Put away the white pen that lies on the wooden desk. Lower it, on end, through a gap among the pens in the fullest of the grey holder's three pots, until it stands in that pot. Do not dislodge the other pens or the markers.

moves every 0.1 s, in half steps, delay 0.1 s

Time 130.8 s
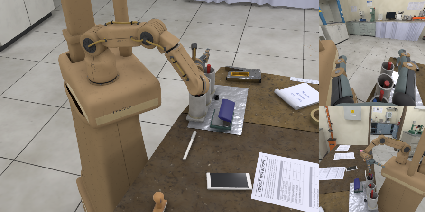C537 R522657539497507600600497503106t500437622i510562623m490562623e489616500

R498500499
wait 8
R499500494498500499500
R498510477487504499500t500506500i500494500m500494500
R497522458474508500500t500512500i500489500m500489500
R496530439458514500500i500489500m500489500
R498538423447516498500t500510499i500490499m500490499
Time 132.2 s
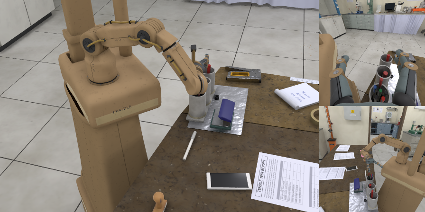C537 R522661532502521598600497499095t500444623i510555624m490555624e487614498

R499548422443518500500t500507499i500490499m500490499
R497560428444518503500t500506500i500489496m500489496
R497568437447518505500t500505500i500488491m500488491
R497574444451516507500t500506498i500487487m500487487
R496578449453516508500t500507495i500490489m500490489
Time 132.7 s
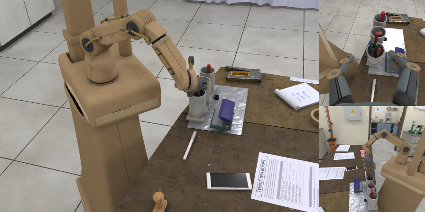C537 R521678513515565574599495484068t500455622i510537618m490537618e481605495

R498580454453518508500t500508492i500496494m500496494
R497578458453518508500t500509489i500498497m500498497
R499574464454516507500t500511493i500499500m500499500
R497564470459514505500t500513499i500492498m500492498
R498550477466514505500t500498501i500500499m500500499
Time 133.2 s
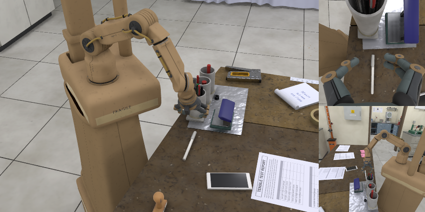C537 R521699500518591538596493471046t500469611i510529609m490529609e482606497

R496538483475510503500t500498497i500501500m500501500
R496526491483506501500t500499496i500501500m500501500
R496512495490504501500t500500497i500502501m500502501
Rt500500498
R498500499
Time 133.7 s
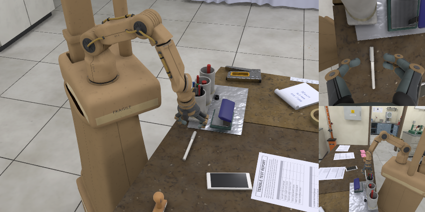C537 R520707497518596521593490466044t500470609i510528609m490528609e485607499

Ri500501500m500501500
R500504500t500505500i500497500m500497500
R502522501t500510500i500491500m500491500
R504542500t500506499i500498499m500498499
R506548501t500509497i500493497m500493497
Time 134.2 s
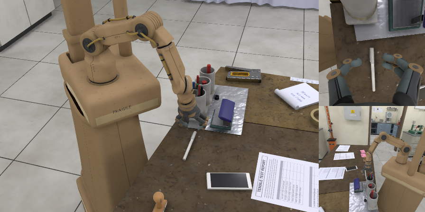C537 R521710497518596521593490466036t500475608i510525610m490525610e486609499

R506542501t500501500i500497500m500497500
R503532502i500495501m500495501
R502522501t500499501i500496501m500496501
R502516501t500502500i500496500m500496500
R501510498t500503500
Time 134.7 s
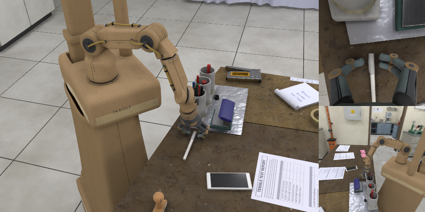C537 R522720498518596521593490466027t500478608i510520609m490520609e489618499

R501506498t500503500i500497499m500497499
Rt500509496i500491496m500491496
Rt500515493i500486493m500486494
Rt500513494i500488494
Rt500507499i500496499m500495499
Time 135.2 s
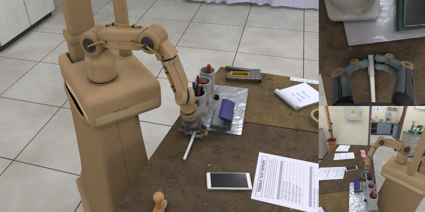C537 R523721498518596521593490466007t500488603i510510605m490510605e489620499

Rt500502501i500497501m500498501
R497500498t500499502i500500502m500501503
Rt500494503i500503503m500504503
hold
Rm500504503
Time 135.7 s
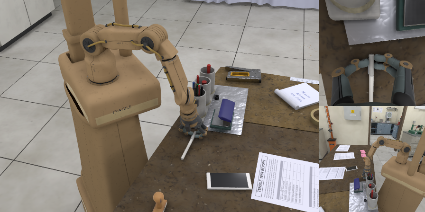C537 R522721498518596521593490466009t500487606i510511608m490510607e489620499

Rt500495502i500505501m500507502
Rt500496502
Rt500502501i500496499m500498501
Rt500506500i500491498m500494500
R498502499t500509497i500489496m500490498
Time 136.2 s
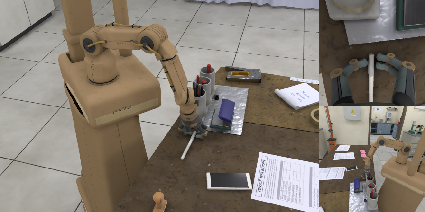C537 R522721498518596520593490466014t500485606i510514609m490513607e489619499

Ri500492497
R498502499501500498500t500506497
Ri500494498
Rm500494499
Rt500507497i500493497
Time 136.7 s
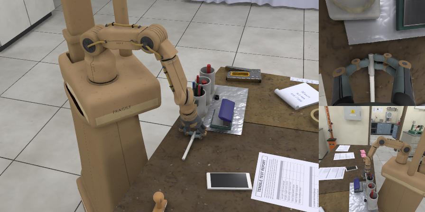C537 R522721498519596521593489466006t500489606i510509608m490509607e489619498

hold
hold
R498492499
R498478499
R503466499501502498500
R509456501499506497500t500505497i500494498m500495498
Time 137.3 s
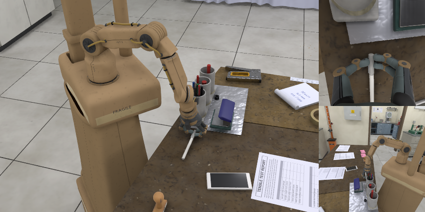C537 R523717498519596521593489466005t500489607i510509609m490508608e489617499

R518442504500516493500
R527428510501524491500i500494497
R533416511501530487500t500507496i500493497m500494497
R537408513499534483500t500508495i500493496m500493496
R537404513498538480500
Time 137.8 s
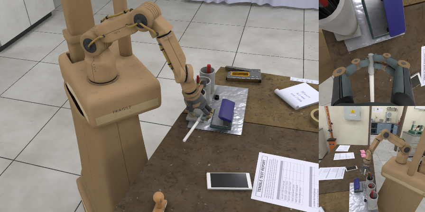C537 R530698500531594515583481448005t500489607i510509609m490508609e485603504

R536404515499538478500t500509495i500492496m500492496
R533406518499540476500
R531414522499542476500
R523438519498532480500
R518464513501522484500
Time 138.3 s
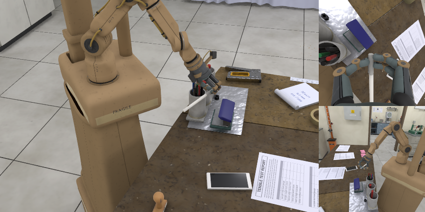C537 R540674505552585497553464423005t500489608i510508609m490507609e475587515

R514476511501518487500t500508495i500493496m500494497
R509482508501514491500t500507496i500494497m500495497
R502490504500508496500
R500496500
hold
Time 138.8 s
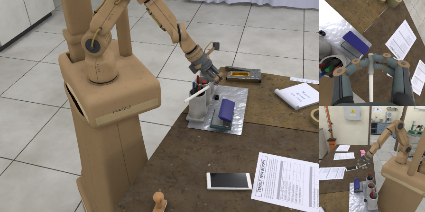C537 R542668507558581489539461417005t500488608i510508609m490507609e472584520

hold
hold
R502486513500514493500
R503472525501526484500
R500464535502534478500
R499458539503538472500
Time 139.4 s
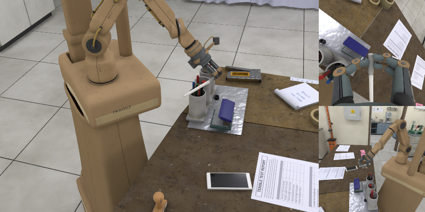C537 R543664511562576481525458413005t500488608i510508609m490507609e471583523

R495458539506538468500
R489458538507536466500t500508495
R482458533506534464500m500494496
R477460530507532462500t500509494i500493496m500493496
R477460526508528460500t500510494
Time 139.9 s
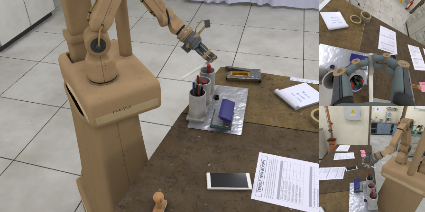C537 R540652522573555461480462410005t500489608i510508609m490507609e465580533

R477462521508526460500
R480464518507526458500
R483468513507524458500
R488472509507518462500
R492478505505514465500
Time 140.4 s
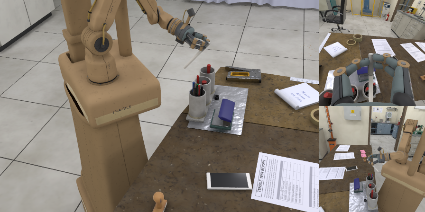C537 R535642527579529446449483416004t500489608i510508609m490507609e464581541

R494484501502510473500t500508494i500494497m500494496
R496490500503506480500t500507495i500495498m500495497
hold
hold
hold
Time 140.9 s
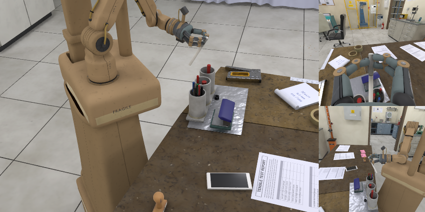C537 R534638528579516441441495419005t500489608i510508610m490508609e466584545

hold
hold
R499500494
hold
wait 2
R498498496493500489500
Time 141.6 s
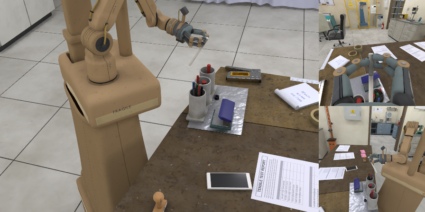C537 R534638528579516441441495419005t500489608i510508610m490508609e466584545

R498496496485498479500
R498498499481496474500
R497500498477494472500
R497502498476494471500
R497504498477494472500
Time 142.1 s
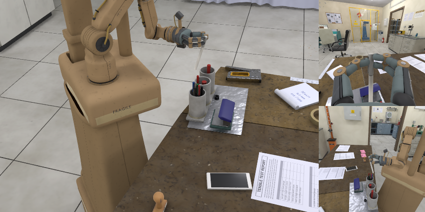C537 R534637528582489444443493418005t500489608i510508610m490508609e473591550

R497504498483496478500
R498504499489498484500
R498502499494498491500
hold
hold
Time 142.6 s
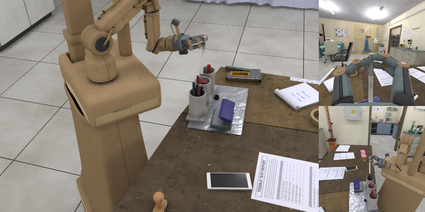C537 R533638529580470449444492417005t500489608i510508610m490508609e481602553

R499504497498500499500
R499512497497500498500
R499522497497500498500
R499532497
R498538496
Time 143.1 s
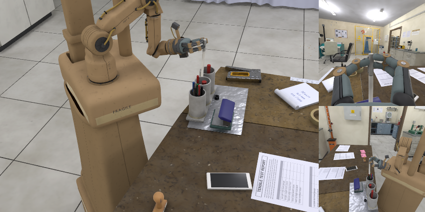C537 R533642529580467450444491418005t500489608i510509610m490508609e483606554

R498538496
R498538496
R496538495
R496538495
R495538492
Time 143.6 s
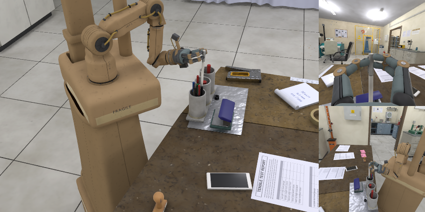C537 R533652529580467450444491418005t500489608i510509610m490508609e486617556

R497538493
R498538496
R499540497
R501542498t500508494i500494497m500494497
R499542497t500509493m500493496
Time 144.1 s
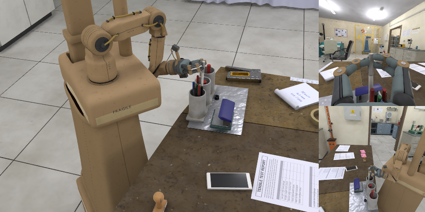C537 R533664528580467450444491418005t500489608i510509610m490508609e488628557

R497540498t500510493i500493496
R495536497
R496528495
R498520496t500508494i500494497m500494497
R499514497t500507494i500495497m500495497
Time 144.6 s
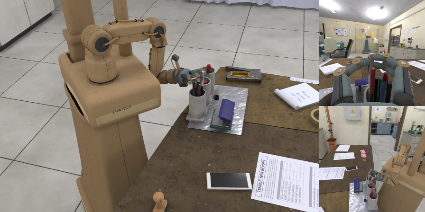C537 R533673528580467450444491418005t500489608i510509610m490508609e488638557

R499508497
Rt500507495i500495498
hold
hold
Rt500504498i500497499m500497499
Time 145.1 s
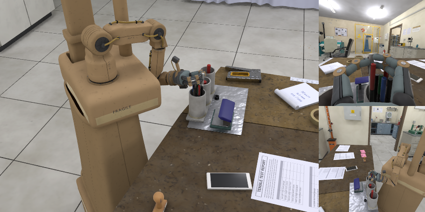C537 R533675528580468450444491417005t500489608i510509610m490508609e488640557

Rt500500499i500500499m500499500
Rt500499500i500501500m500501500
Rt500498500i500502500m500502500
Rt500498500i500503500m500503499
Rt500497500i500504500m500503500
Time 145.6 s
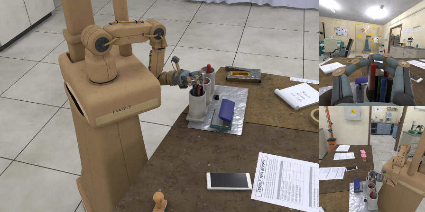C537 R533675528580468450444491417008t500487608i510509610m490509609e488640557

Rt500497500i500505500m500505500
hold
Rt500499500
hold
hold
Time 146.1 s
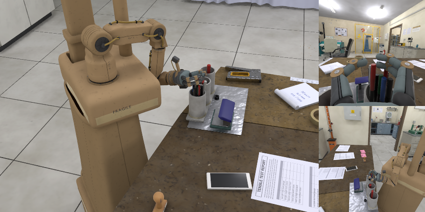C537 R533675528580468450444491417016t500484608i510514610m490514609e488640557

Ri500500499
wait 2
R499490497t500495500i500505500m500505500
R498478496t500490500i500511500m500511500
R497470498t500485501i500516500m500516500
R498466499t500484506i500519507m500519507
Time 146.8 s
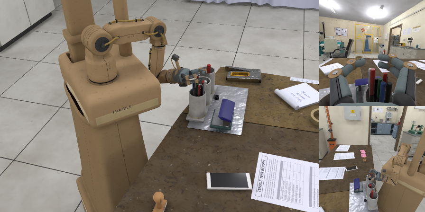C537 R533672528580468450444490417027t500478608i510520609m490520609e488637557

R498462499t500483511i500519513m500519513
R497458498t500480513i500518513m500518513
R493450500t500480509i500515508m500515508
R488446504t500480504i500516503m500516503
R486450508t500483501i500517501m500517501
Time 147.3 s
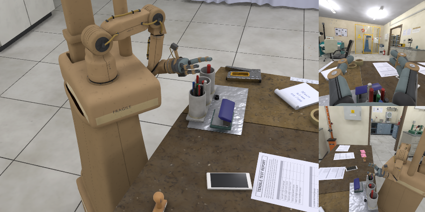C537 R531660529580468450445490417083t500450622i510547623m490548623e487626558

R483458508m500513500
R487472506
R491484504
R494492501
hold
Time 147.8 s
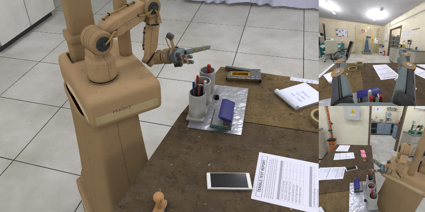C537 R528652531580468450444490417106t500436622i510563623m490563623e484616560

hold
hold
hold
hold
hold
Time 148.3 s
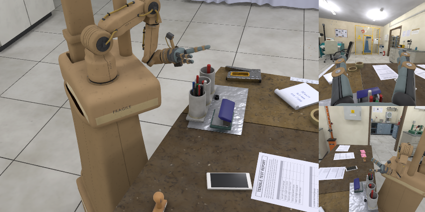C537 R528651531580468450444491417106t500436622i510563623m490563623e483616560

hold
hold
hold
hold
hold
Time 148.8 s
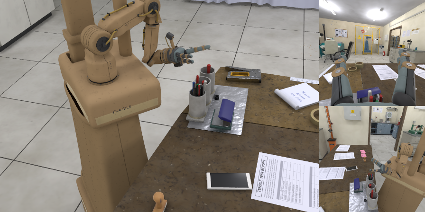C537 R528651531580468450444491417106t500436622i510563623m490563623e483616560

done
